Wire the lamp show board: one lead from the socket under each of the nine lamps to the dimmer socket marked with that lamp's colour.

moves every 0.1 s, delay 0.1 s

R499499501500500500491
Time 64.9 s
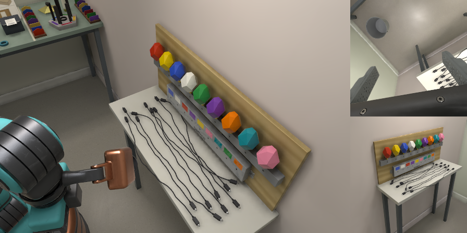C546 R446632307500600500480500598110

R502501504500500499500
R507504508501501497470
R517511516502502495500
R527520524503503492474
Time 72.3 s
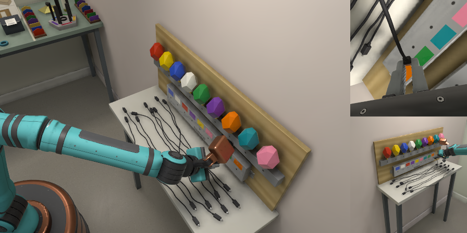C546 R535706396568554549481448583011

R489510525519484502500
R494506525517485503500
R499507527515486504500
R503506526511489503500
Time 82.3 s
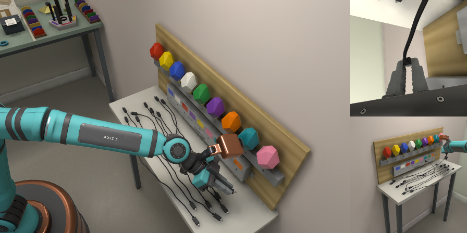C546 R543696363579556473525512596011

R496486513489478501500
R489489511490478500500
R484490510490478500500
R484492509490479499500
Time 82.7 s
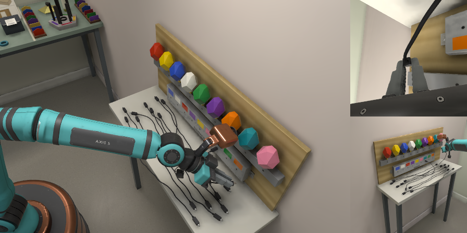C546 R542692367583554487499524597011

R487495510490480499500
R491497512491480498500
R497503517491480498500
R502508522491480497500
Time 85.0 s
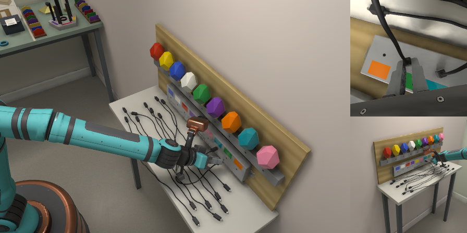C546 R540713402585548522452550572011

R507499505
R507498505
R507498506
R510499507501500499500
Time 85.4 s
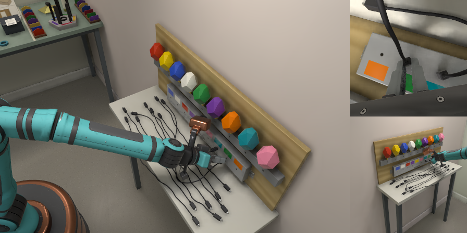C546 R543714403585548523452550572011

R512500507
R512500507501499498500
hold
hold
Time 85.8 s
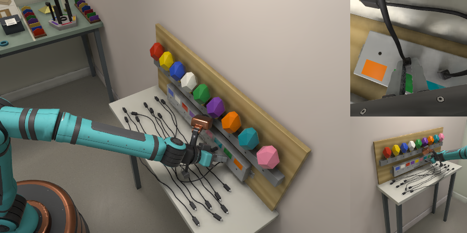C546 R544713405585548523452550572011

hold
hold
R504499502500500500500
R500499500
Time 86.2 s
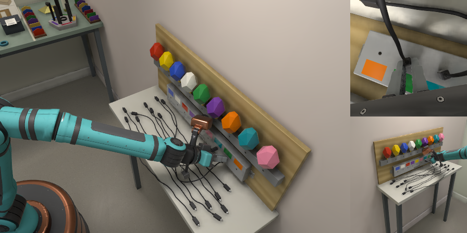C546 R544713405585547523452550572011

hold
R500499501500500500511
R500499501
hold
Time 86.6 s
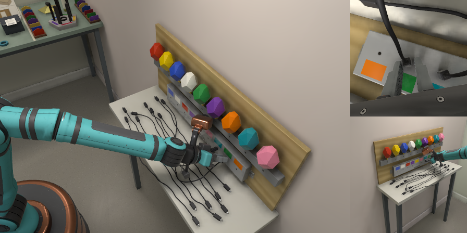C546 R545714405585548523452550572022

hold
R497497499
R494496499
R488492496
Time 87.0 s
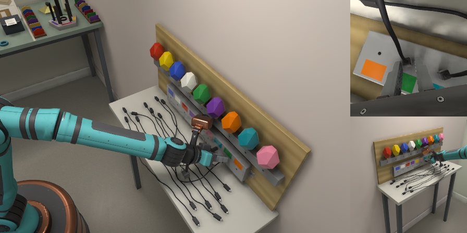C546 R545714405585548523452550572022

R479484490
R472476483500501501500
R468467473500502502500
R468462466500504503500
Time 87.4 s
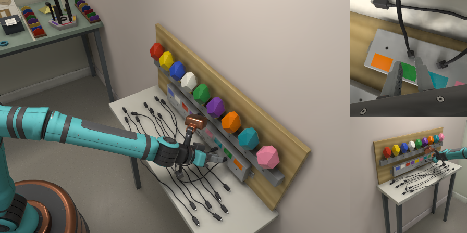C546 R538708400585548522452550572022

R471459459501508503500
R474461458502512504500
R481467462504515504500
R488476467506518504500
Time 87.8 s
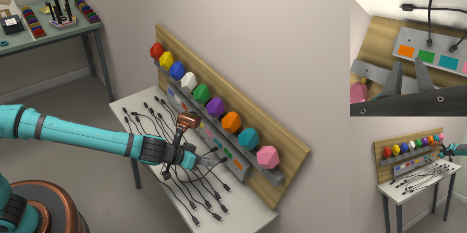C546 R528695387585551515458547578022

R497487475508519503500
R503496483508520502500
R507504489508520501500
R510509493508520500500
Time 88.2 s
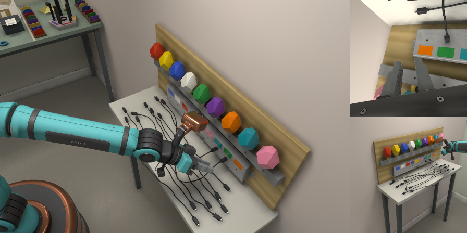C546 R527691379584554503472539588022

R511514493509520499500
R512519492509521498500
R511524488509522498500
R509528482509523498500
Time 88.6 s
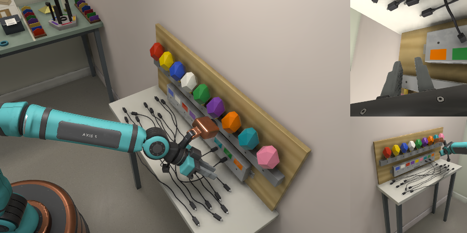C546 R532697376583554486497528596022

R506531475510523497500
R502530470509523497500
R499529467509522497500
R497525468509522497500
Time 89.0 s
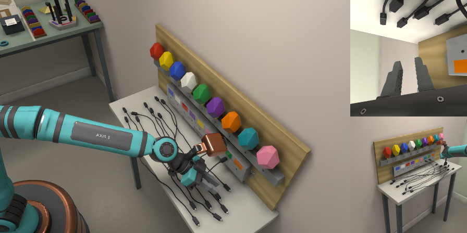C546 R534708367578555471524516596022

R497523471509522496500
R498522478508522496500
R498520484507520496500
R498515491505515497500
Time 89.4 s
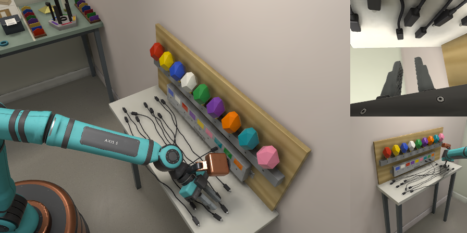C546 R534716358571556457549505587022

R499510495503510498500
R499504498
hold
hold
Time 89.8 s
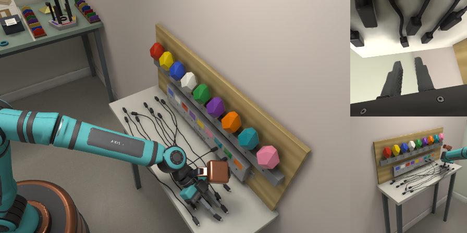C546 R534720356567556451559500581022

hold
R500505499
R502511498
R504520496
R505523496
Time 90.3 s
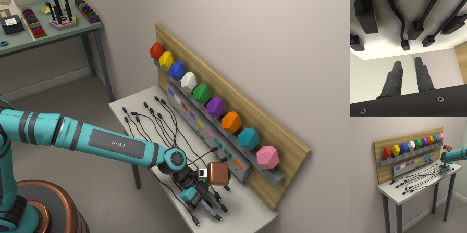C546 R534723355567556451559500581022

R503520497500499499500
R501513499
hold
R499502500500500500500
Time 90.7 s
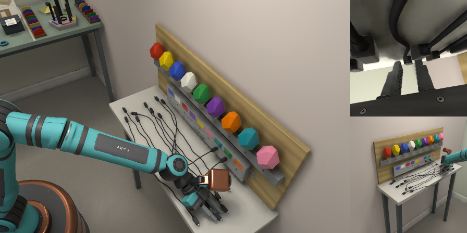C546 R535730354568556452558500581022

hold
R499499500500500500478
hold
hold
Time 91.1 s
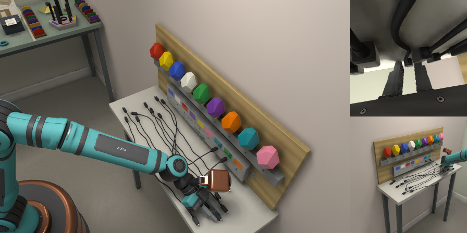C546 R535730354568556452558500581012

hold
R499497501
R499493501
R498486501
R498473502499497501500
